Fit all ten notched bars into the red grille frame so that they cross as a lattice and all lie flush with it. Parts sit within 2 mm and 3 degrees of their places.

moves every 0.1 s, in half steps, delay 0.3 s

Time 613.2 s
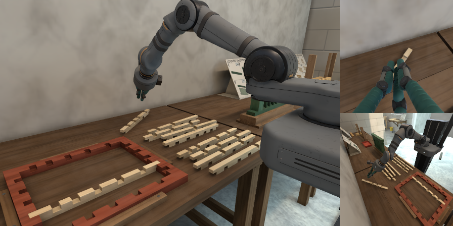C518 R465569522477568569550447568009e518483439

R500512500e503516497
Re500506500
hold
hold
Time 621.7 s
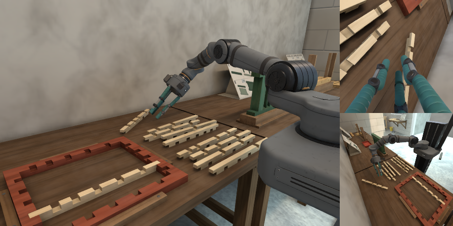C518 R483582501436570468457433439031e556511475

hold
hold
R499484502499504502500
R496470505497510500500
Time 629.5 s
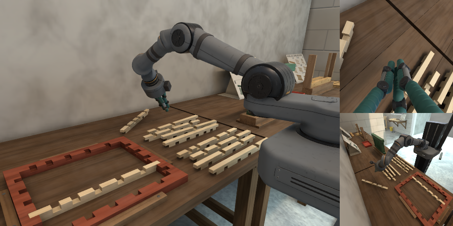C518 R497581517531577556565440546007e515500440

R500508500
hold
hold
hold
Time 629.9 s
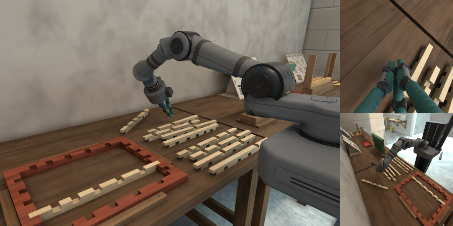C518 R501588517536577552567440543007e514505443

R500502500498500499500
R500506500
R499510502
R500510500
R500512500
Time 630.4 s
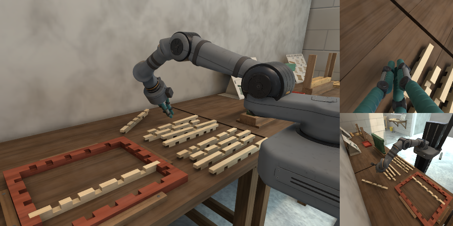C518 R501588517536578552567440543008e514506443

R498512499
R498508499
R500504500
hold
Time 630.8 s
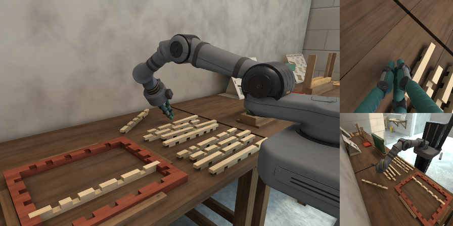C518 R501591517536578552567440544008e514508443

hold
hold
R500500500500500500523
hold
hold
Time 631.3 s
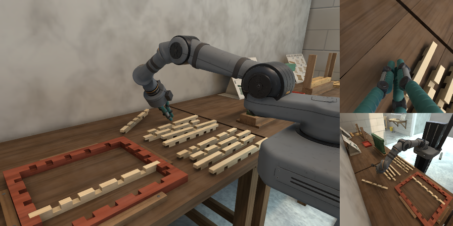C518 R501592517536578552567440544008e514508443

hold
hold
hold
hold
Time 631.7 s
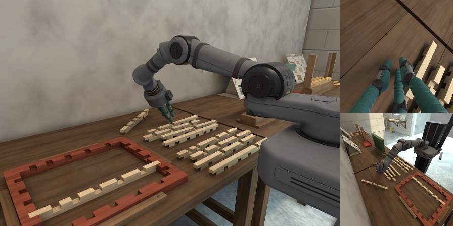C518 R501592517536578552567440544025e514508443

hold
R500488500
R500476500
R500462500
R500454500
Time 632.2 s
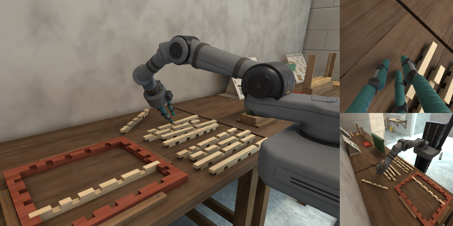C518 R501592517536578552567440544031e514508443

R498456499500494500500
R497464497500488497500
R495470496498478496500
R493476496498466496500
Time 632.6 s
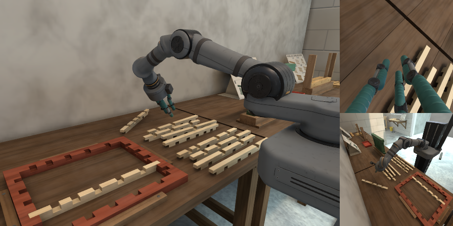C518 R501583517536578552567440544030e515504442

R493482496500452494500
R490486494499442492500
R487492491501432490500
R483496489501428490500
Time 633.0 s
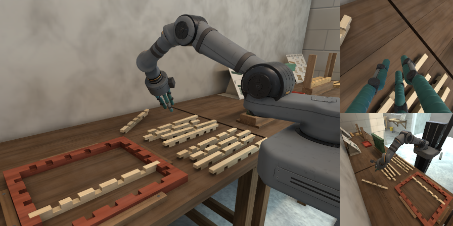C518 R500577516526577558554438557030e518493439

R485500487501430490500
R485500490501434490500
R485502490502438491500e549474523
R485502490504440493500e552480531
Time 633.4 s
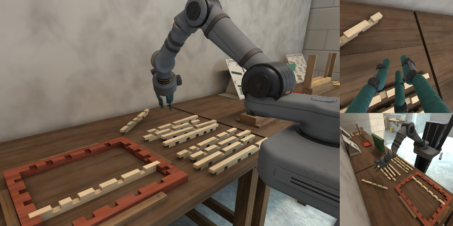C518 R496575514500575566516435574031e526480435

R488502492502442494500
R485500493504440495500
R482498490505436497500
R487498491505442497500
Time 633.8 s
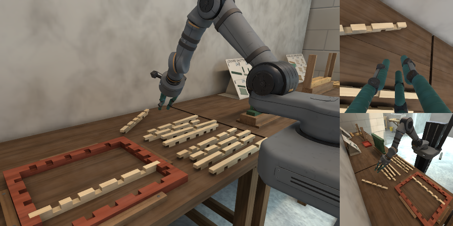C518 R494576512476574562477433571030e535474439

R490498494504454498500
R487498494503464500500
R487498494502468501500
R490498497503468503500
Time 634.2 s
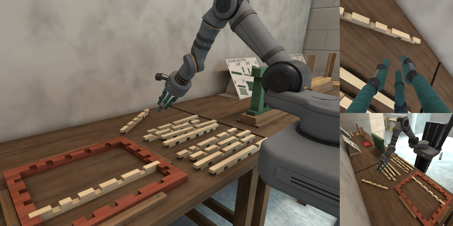C518 R492576510456574551447433552031e549474446

R490496497504466501500e527514521
R488498492504462501500e505500525
R485502487504458501500e497498529
R488502487506454500500e498504530
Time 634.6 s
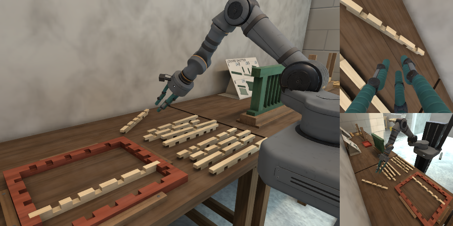C518 R490576509446573541436432536030e559478450

R489498485507444501500e503516537
R487500484510430501500
R487504484510424501500
R489506485512424502500
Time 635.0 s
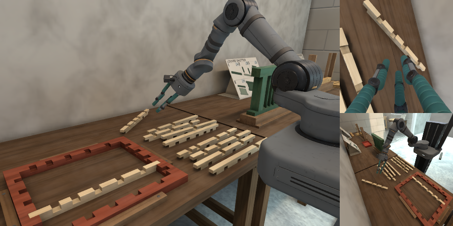C518 R488575507435572525428431511031e559478455

R490508487510428503500
R492512488509434505500
R493516489509446505500
R494520492506458505500
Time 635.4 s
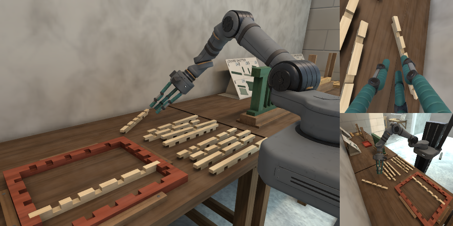C518 R485576503429571493435432467030e561487465

R494520495505470504500
R497522497503482503500
R497520497
R500516500
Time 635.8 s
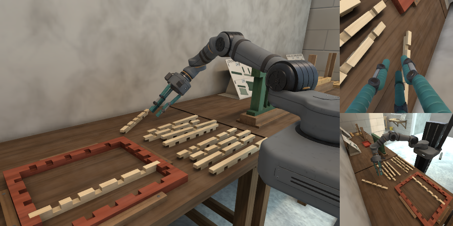C518 R484580501435570471454433442031e557504473

hold
R499502502500500500500
hold
hold
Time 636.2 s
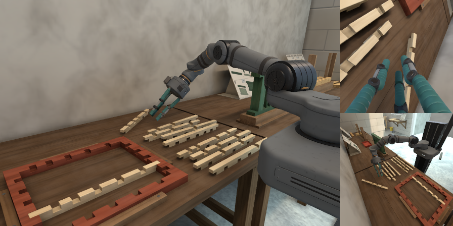C518 R484584501436570468458433439031e556511475

R499484502500504500500
R496470505496512499500
R492468506493522496500
R489474509490534497500
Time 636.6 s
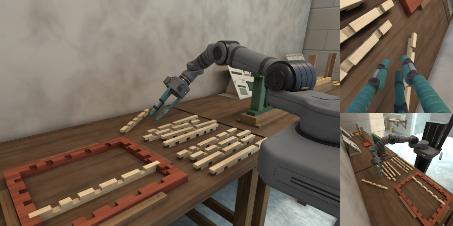C518 R483584501436570468458433439031e556512475

R484480515487548497500
R483484520483558496500
R480492520478566495500
R478496523476570498500
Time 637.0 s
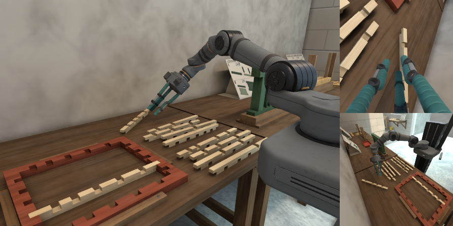C518 R481577503431569477445430453030e557503473

R478498526476574501500
R481500526477574502500
R479500524478574505500
R481500526479574506500e473480464
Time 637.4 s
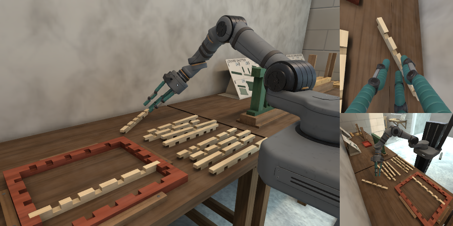C518 R477576508427569502431427497030e556491466

R482500524481570507500
R486498525482566509500
R485500521484560510500
R483500517487554510500e445494466
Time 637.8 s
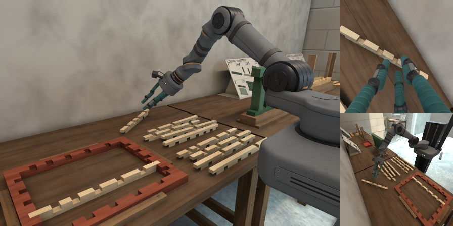C518 R473576513433568529446429545031e550485459

R486500517488552511500
R486498517491550511500
R490496518494546510500
R492496519495542509500
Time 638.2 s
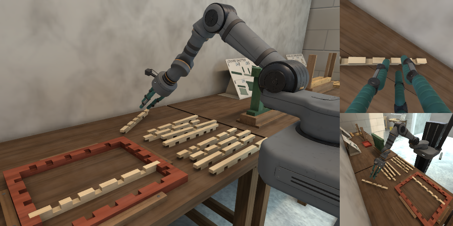C518 R471576517445569547477434571030e542483453

R493498518496540507500e450524454
R492500512498534509500e460528458
R498502512499530507500
R498502509500526506500
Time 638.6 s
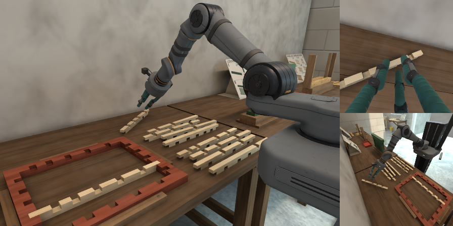C518 R468576520456569557506439579030e530485444

R499504510499524504500
R498506512498526506500
R495508509496530507500
R494512508498532509500
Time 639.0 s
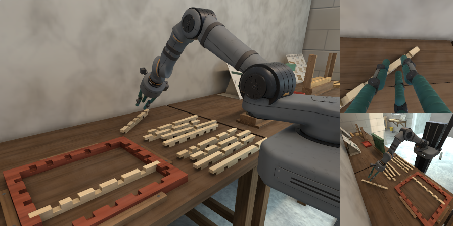C518 R467577521464568564526441577030e524489439

R494514508498528509500
R496516505498518506500
R499516502500510503500
R502514501
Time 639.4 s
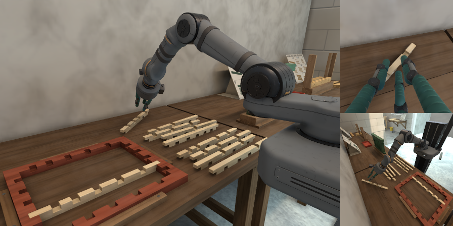C518 R466579523475568569545445571031e519492439

R499508502500500500500
hold
hold
hold
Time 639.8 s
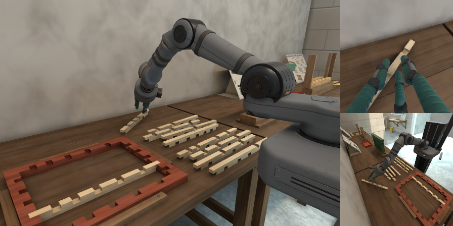C518 R466582523478568570550446568031e516496439

R494510495500498500500
R491520492500496500500
R492526494
R497526497
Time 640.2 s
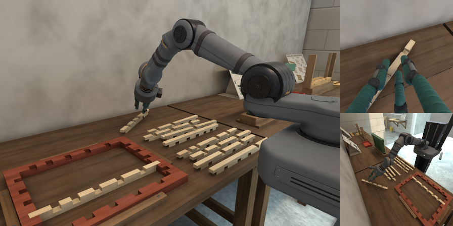C518 R465582523478568570550447568031e517496440

R500520500
R502514501
R500510500
R500506500500500500497
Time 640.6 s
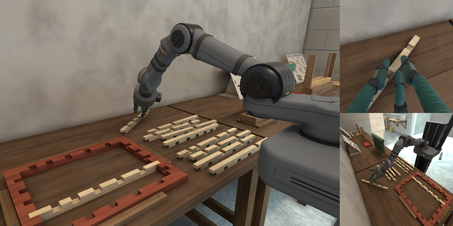C518 R464588522477568569549447569031e515500440

R500504500500500500497
R500504500500500500497
hold
R498504499
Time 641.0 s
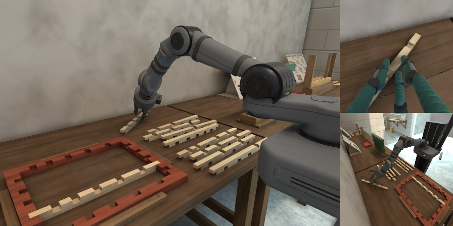C518 R464590522477568569549447569029e515501440

R500502500500500500494
hold
hold
hold
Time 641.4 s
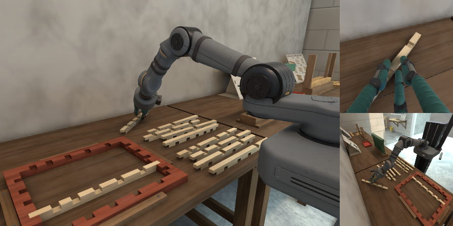C518 R464590522477568569549447569026e514502440

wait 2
R500490500500500500487
R500478500
R500462500
R501454498
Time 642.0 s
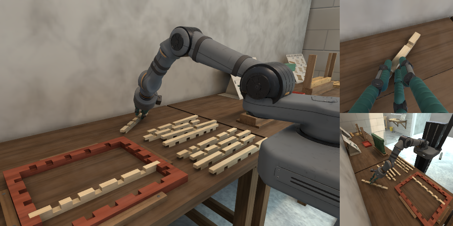C518 R464590522477568569549447569021e515502440

R510458498498504499500
R518468497498508496500
R534476494498516490500
R552482494497526485500
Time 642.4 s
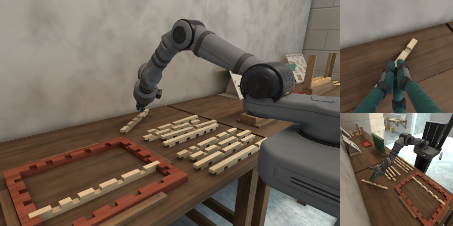C518 R464582522477568569549447569007e516497439

R572488490494536482500
R588494486491542479500
R595504484488544477500
R594514485485546477500
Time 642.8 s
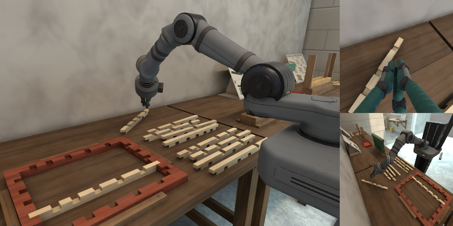C518 R473577521492571570554444562007e517493437

R581526488486540483500
R564534489486530488500
R545540494491520492500
R527540496497514495500
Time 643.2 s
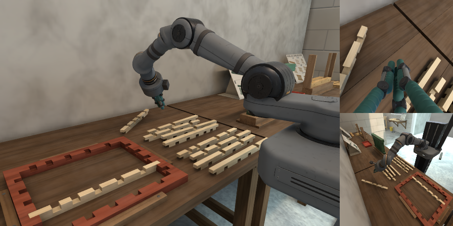C518 R492578518524576561563440549007e515496438

R511532499
R503520500498502499500
hold
hold
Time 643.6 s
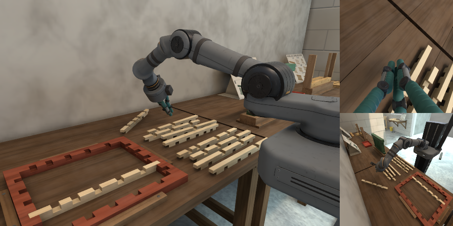C518 R501587517536577552567440543007e514504442

hold
R500502500
R502504501
R502508501
R502512501
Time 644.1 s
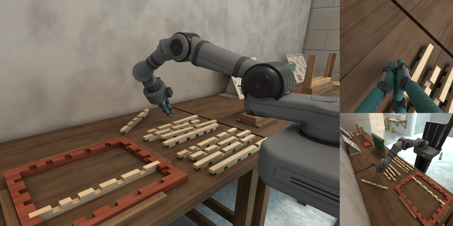C518 R501588517536578552567440544007e514506443

R500512500
R500512500502500501500
R500510500
R500506500
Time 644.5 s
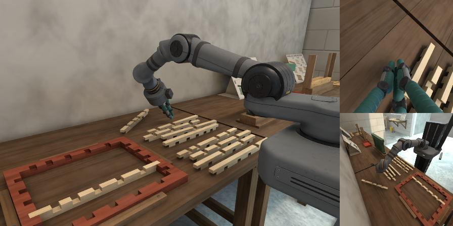C518 R501590517536578552567440544007e514507443

hold
hold
hold
R500500500500500500524
